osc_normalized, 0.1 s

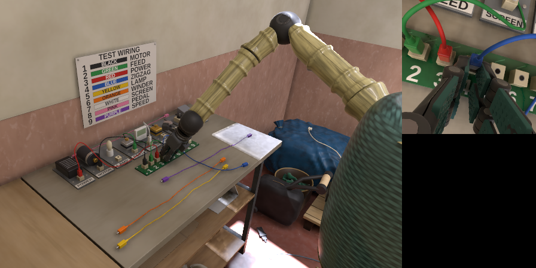R 821 -193 36, 51 -10 -86, -20 -98 0, 12. Base. Camera 239 750 773, 36 -79 -50, -89 -46 7

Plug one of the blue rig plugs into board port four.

[0.000, 0.000, 0.000, 0.002, 0.003, 0.000, 0.52, 0.000, 0.000, 0.000]
